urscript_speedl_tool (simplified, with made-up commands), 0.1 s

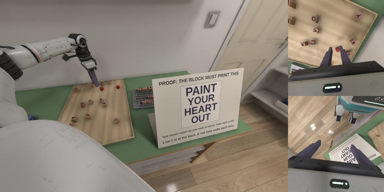R 274 87 62, 0 100 0, -83 0 56, 128. L -324 387 545, 1 100 1, -67 0 74, 31. Base. Head 34 43. Camera 465, 0 68 74, 100 0 0

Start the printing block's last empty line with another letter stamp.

right: speedl(in_tool([0.000, 0.000, 0.000, 0.00, 0.00, 0.00]), a=5)
right: rq_move(0)
left: speedl(in_tool([0.174, 0.196, 0.004, 0.00, 0.01, -0.57]), a=5)
left: rq_move(194)
set_base([0.000, 0.000, 0.00])
set_head([0.00, 0.00])
